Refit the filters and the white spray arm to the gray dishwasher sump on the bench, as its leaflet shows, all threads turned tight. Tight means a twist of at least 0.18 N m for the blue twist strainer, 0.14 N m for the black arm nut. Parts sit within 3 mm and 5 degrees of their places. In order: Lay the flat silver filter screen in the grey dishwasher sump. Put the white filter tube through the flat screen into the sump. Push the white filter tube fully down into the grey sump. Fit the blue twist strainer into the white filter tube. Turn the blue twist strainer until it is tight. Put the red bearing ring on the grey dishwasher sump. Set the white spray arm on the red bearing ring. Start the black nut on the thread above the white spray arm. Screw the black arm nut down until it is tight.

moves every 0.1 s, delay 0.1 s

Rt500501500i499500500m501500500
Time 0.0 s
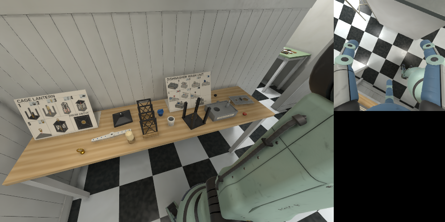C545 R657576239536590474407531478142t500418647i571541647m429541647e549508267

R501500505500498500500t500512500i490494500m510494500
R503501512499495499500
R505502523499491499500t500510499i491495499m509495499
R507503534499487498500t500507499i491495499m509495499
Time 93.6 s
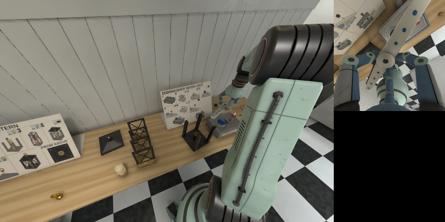C545 R595617376500600502562502421039t500465646i520512645m479513645e558521304

R560528521502519500500
R551530517502515500500
R536533511501510500500
R519530507501506499500
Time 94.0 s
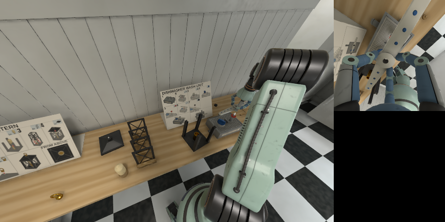C545 R619629384499600503539503408039t500465646i520512645m479513645e573534316

R508523504501503499500
R502513501
hold
R500502500
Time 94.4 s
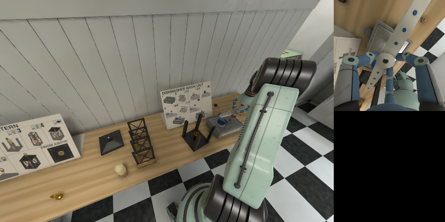C545 R624639386499600504533504406039t500465646i520512645m479513645e578539320

hold
R500500500
R500501499
R500503499
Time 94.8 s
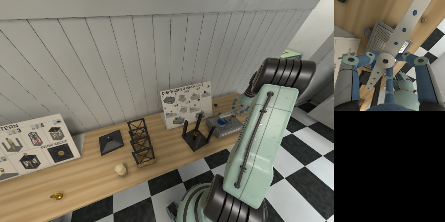C545 R624639386500600504533504406039t500465646i520512645m479513645e577539320

R500504499500501500500
R499505499
R499505499501501501500
R500505499
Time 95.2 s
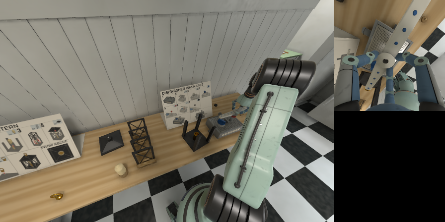C545 R624641386500600504533504406039t500465646i520512645m479513645e578540320

R501504499
R500504500
R500505500
R500505500
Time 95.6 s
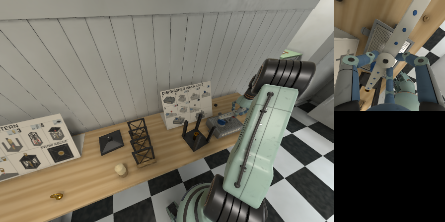C545 R624643386499600505532505405039t500465646i520512645m479513645e578540321

R500505500
R500505500
R500505500
R500505500
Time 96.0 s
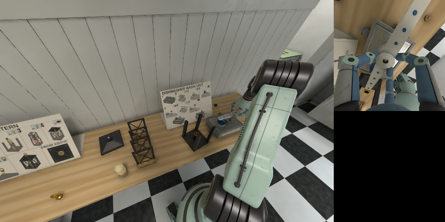C545 R624646386499600505532505405039t500465646i520512645m479513645e579541321

R500505500
R500505500
R500505500
R500505500
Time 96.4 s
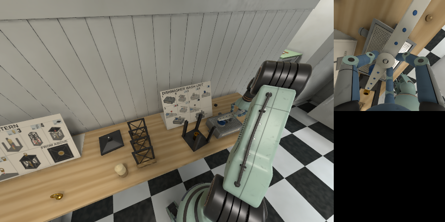C545 R624648386499600505532505405039t500465646i520512645m479513645e579542322

R500504500
hold
hold
Rt500511497i498495499m502495499
Rt500501500i499500500m500500501
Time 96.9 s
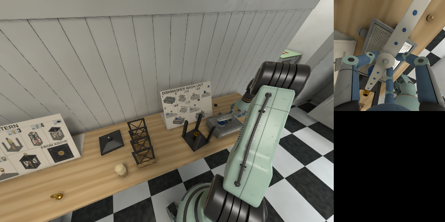C545 R624649386499600505532505405039t500465646i520512645m479513645e579542322

Rt500498500i502501500m498501500
Rt500496500i504501500m496501500
Rt500494500i512505501m489505501
Rt500494500i513506501m487506501
Rt500499500i509505501m491504501
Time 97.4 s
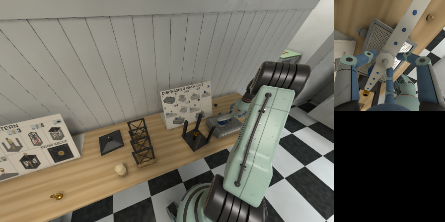C545 R624649386499600505532505405049t500460646i525514645m475516645e579543322

Rt500503500
Ri502501501
hold
hold
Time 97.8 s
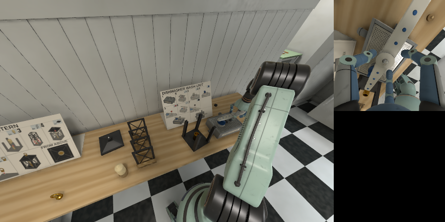C545 R624649386499600505532505405062t500460647i534519646m466519646e579543322

R500492500
R499482500
R498470500501499498500
R495463502502495496500t500505500i495498500m504498500
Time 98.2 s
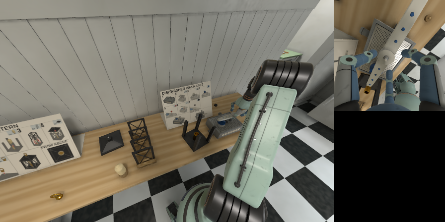C545 R623644386499600505532505405063t500460647i534520647m466519646e578541321

R486463507507486488500
R477469512513478480500t500505500i495497500m504498500
R471476513517474476500t500505500i496497500m504498500
R471483514519473476500t500504500i497498500m503498500
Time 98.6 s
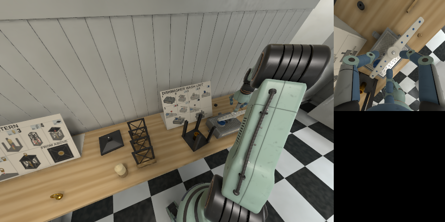C545 R617630390518596521555508417052t500466647i529517647m470517646e568529313

R473488514520475478500i496498499m503498500
R475490513520480481500t500508497i489494496m510494497
R479492511518485485500t500503499i496498499m503498499
R483494509515488489500t500498501i503501501m498501501
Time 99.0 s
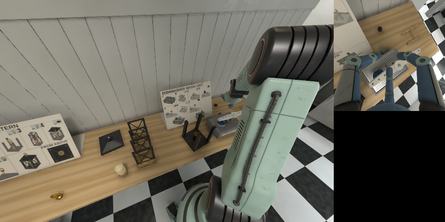C545 R606624396532577555582507443036t500473645i522513645m477513645e556520303

R490497506510493493500t500496502
R494499503506497496500
R496500502503498498500
R498499502502499498500
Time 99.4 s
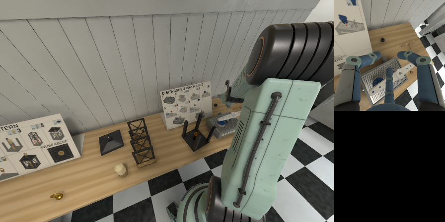C545 R602622398533566568587505452044t500470647i526515646m474515646e554519302

R498499501502499498500
R498500501502499499500
R498500501502499499500
R498500501502499499500
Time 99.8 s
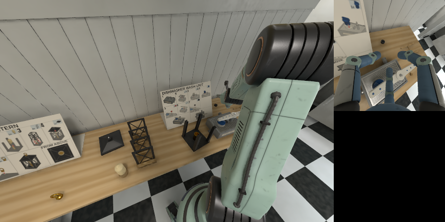C545 R601622399534563570588505453045t500470647i526515646m474515647e553519302

R499500501501499499500
hold
hold
hold
B500499500
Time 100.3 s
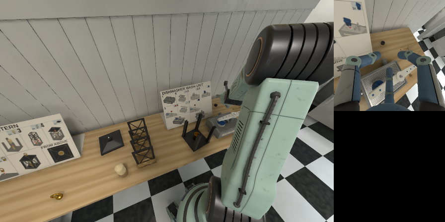C545 R601622400534562571589504454045t500470647i526515646m474515647e553519302

B501496498
B502491496
B502485494
B503481493
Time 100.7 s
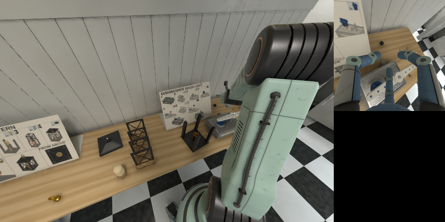C545 R601622400534562571589504454045t500470647i526515646m474515647e553519302

B504477491
R500500500 B504473489
B505470488
B505467487
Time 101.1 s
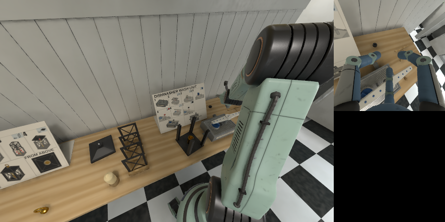C545 R601622399534562571589504454045t500470647i526515646m474515647e552519301

B506465486
B506464485
B506463485
B505462485
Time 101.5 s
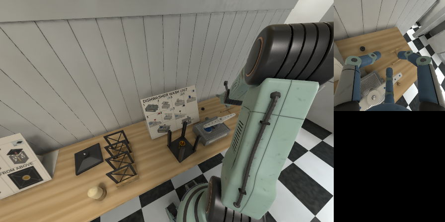C545 R601622399534562571589504454045t500470647i526515646m474515647e552519301

B505463486
B506464486
B506466486
B505468487
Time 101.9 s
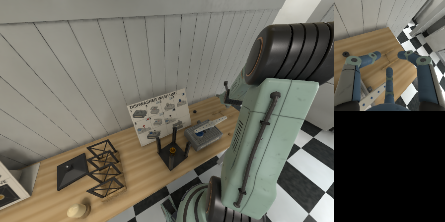C545 R601622399533562571589504454045t500470647i526515646m474515647e551519301

B504471488
B504475490
B504478491
B503482493
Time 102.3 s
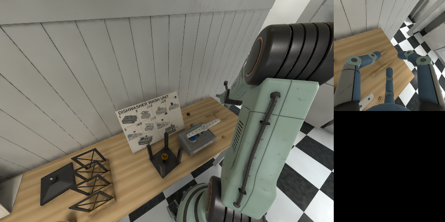C545 R601622400533562571589504454045t500470647i526515646m474515647e552519301

B502487495
B501493497
hold
hold
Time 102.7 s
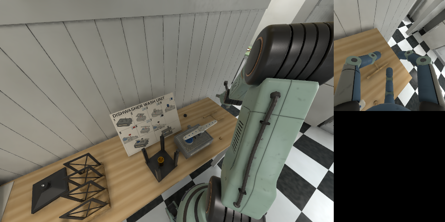C545 R601622399534562571589504454045t500470647i526515646m474515647e553519302

hold
hold
hold
R497501501498497497500
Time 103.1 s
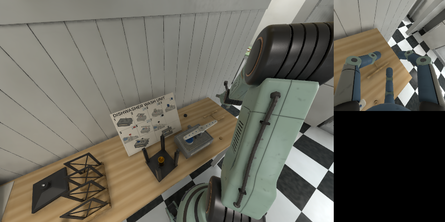C545 R601622399534562571589504454045t500470647i526515646m474515647e553519302

R492503501495493493500
R486505503493487489500
R481508505490482485500
R476510506488476480500
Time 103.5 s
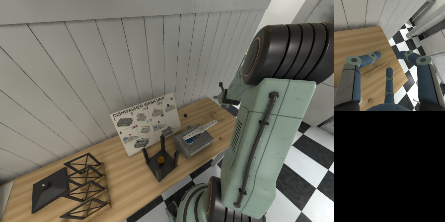C545 R596624400531563571594489468045t500470647i526515646m474515647e552519302

R471511507486471477500
R469513507486469474500
R467515507487467473500
R467516507488466473500
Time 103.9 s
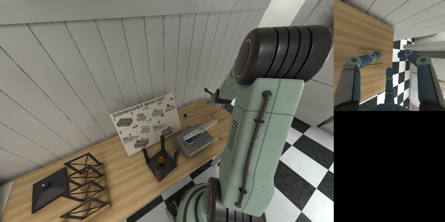C545 R584629403524567570588454514045t500470647i526515646m474515647e550521305

R467516508489465473500
R467517508490465473500
R467518508490465473500
R467518508487466475500
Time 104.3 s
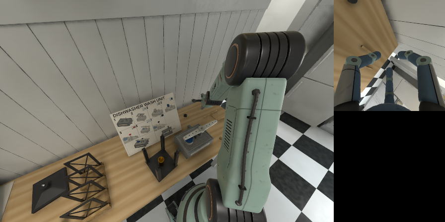C545 R570636406516571569544432559045t500470647i526515646m474515647e547523310

R467519508483466477500
R469518509478466481500
R471518509474468484500
R471517509471468488500
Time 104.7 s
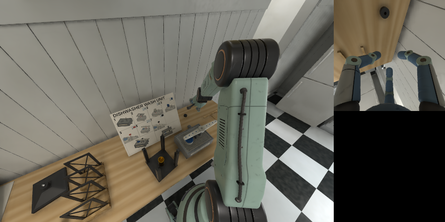C545 R556645410509584553486448584045t500470647i527515646m474515647e544528316

R472517509470469493500
R475519508471471496500
R479522506475474498500
R484524504481480500500
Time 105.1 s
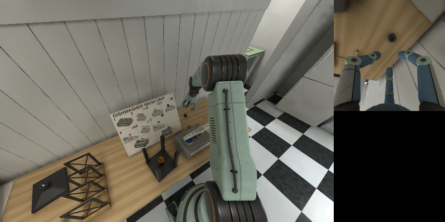C545 R545653412502599516444488582045t500470647i527515646m474515647e541540328

R490525503488487501500
R495520501494493501500
R499514501
R500507500
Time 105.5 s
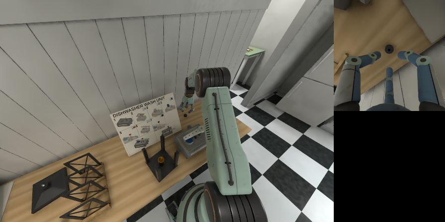C545 R541662413500600500431500572045t500470647i527515646m474515647e540553338

R500503500500500500500
hold
hold
R500507499
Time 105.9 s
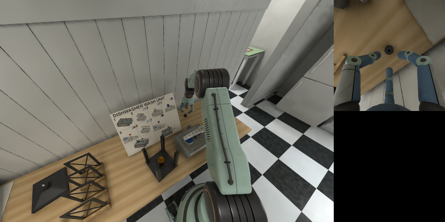C545 R541664413500600500430500572045t500470647i527515646m474515647e540555339

R500515498
R500521498
R500521499
R500520500
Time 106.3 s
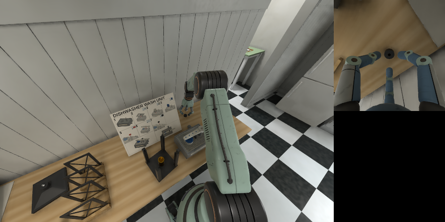C545 R541669412500600500430500572045t500470647i527515646m474515647e540557341

R500518500
R500514500
R500509500
hold
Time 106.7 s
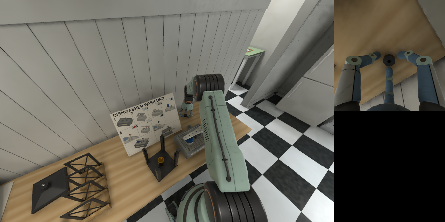C545 R541677412500600500430500572045t500470647i527515646m474515647e540561343

R500501500
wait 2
Rt500512500i490495500m510494500
hold
Rt500503500i495498500m505497500
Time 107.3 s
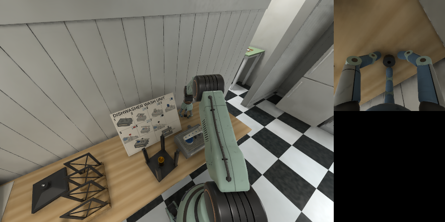C545 R541678412500600500430500572040t500472647i525514647m475514647e540562343

Rt500505498i494497498m506496498
Rt500510496i489493495m512493495
Rt500515494i484490491m517491491
hold
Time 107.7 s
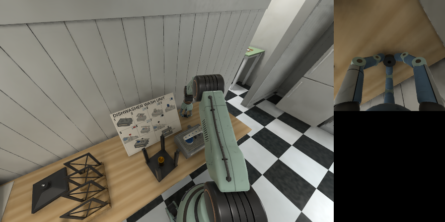C545 R541678412500600500430500572025t500480646i518511646m482510646e540562343

Rt500512495i484491492m515491492
Rm514491492
hold
hold
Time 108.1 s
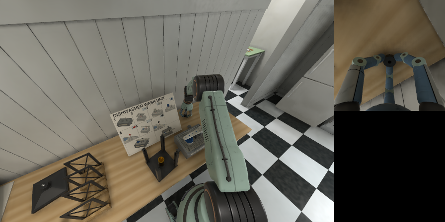C545 R541678412500600500430500572023t500481646i517510646m483510646e540562343

R500492500
R501483499500499500500
R502471495500496500500
R503463490500490500500
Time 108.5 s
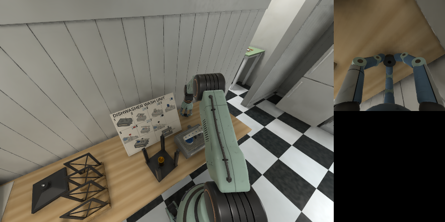C545 R541674412500600500430500571023t500481646i517510646m483510646e540560342

R505462480500480500500
R507465470500470500500
R510468463500464499500
R511471460499460499500
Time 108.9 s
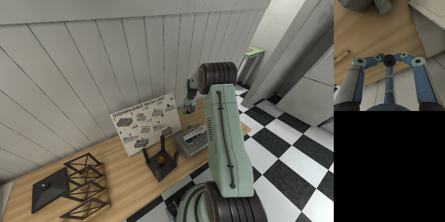C545 R542661406500600501416499554023t500481646i517510646m483510646e541545333

R511472458499459499500
R511474459499459499500
R512475458499458499500
R512476458499459500500
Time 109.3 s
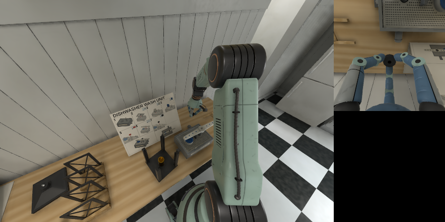C545 R548646386500600501400500490023t500481646i517510646m483509646e542529318

R511477458499459500500
R511479459499461499500
R510483463499464499500
R509489468499468499500
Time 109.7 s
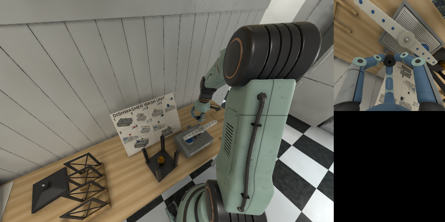C545 R552637368500600501424500435023t500481646i517510646m483509646e543518301

R507501475499475499500t500512494i485491492m515493492
R505511483499484500500
R502514492499492500500
R501513497
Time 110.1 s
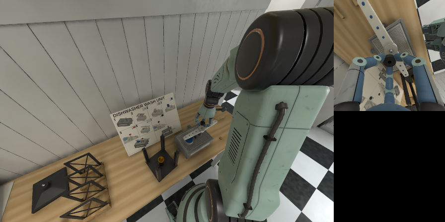C545 R556636357500600501452500412023t500481646i517510646m484510646e543515293

R500507500
hold
R500500500
hold
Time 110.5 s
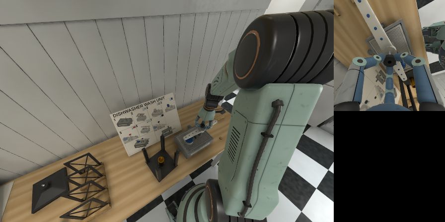C545 R556639356500600500455500411023t500481646i517510646m484510646e543516295

hold
R501502501
R501504501
R502504500
R502504500
